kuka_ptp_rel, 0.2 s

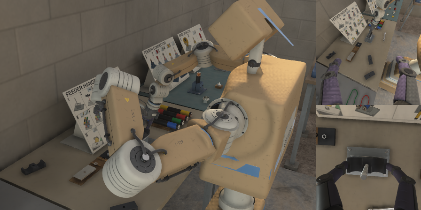R joints 91 21 -114 79 -55 -9 -122, 515 -201 71, 31 4 -95, 3 -100 -3, 86, tips 0 -55 146, 0 48 147. L joints 103 79 -64 128 -63 33 -172, 343 240 403, 31 -71 -63, -91 -42 2, 126, tips 0 75 146, 0 -74 147. Torso joints 588. Base. Camera -205 1060 894, 41 -81 -43, -88 -47 4

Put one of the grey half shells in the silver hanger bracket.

R: PTP_REL {A1 -0.27, A2 -0.37, A3 0.23, A4 -0.28, A5 -0.39, A6 -0.44, A7 1.37}
R: GRIP(71.4)
